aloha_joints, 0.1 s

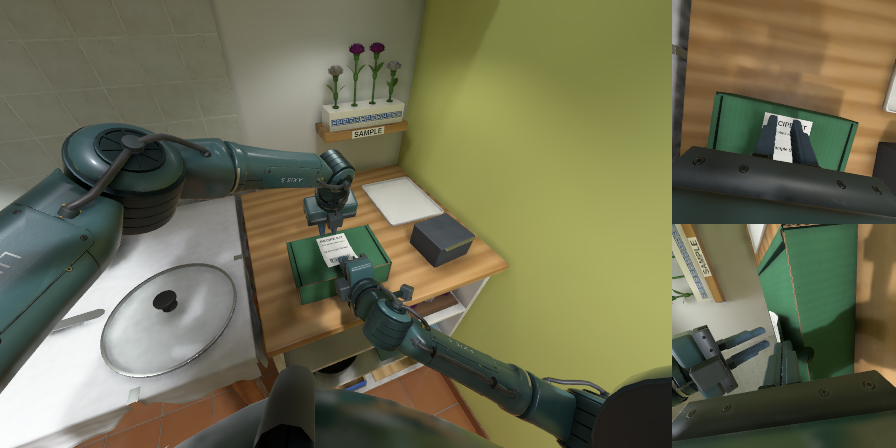R joints 14 29 -52 118 -26 -57 -30, 486 -82 93, 92 17 -35, -34 -7 -94, 0. L joints 97 -10 -123 53 -79 62 73, 581 -56 110, 28 5 -96, 17 -98 0, 20. Torso joints 394. Base. Head -8 42. Camera 112 -12 549, 74 -10 -66, -14 -99 0
[1.696, -0.178, -2.154, 0.934, -1.378, 1.076, 1.279, 0.18, 0.249, 0.504, -0.905, 2.056, -0.460, -1.000, -0.529, 0.00, 0.394, 0.000, 0.000, 0.000, -0.138, 0.727]

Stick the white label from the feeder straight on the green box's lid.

[1.628, -0.200, -2.119, 0.868, -1.440, 1.083, 1.270, 0.18, 0.247, 0.503, -0.905, 2.054, -0.463, -0.999, -0.528, 0.15, 0.393, 0.000, 0.000, 0.000, -0.138, 0.727]
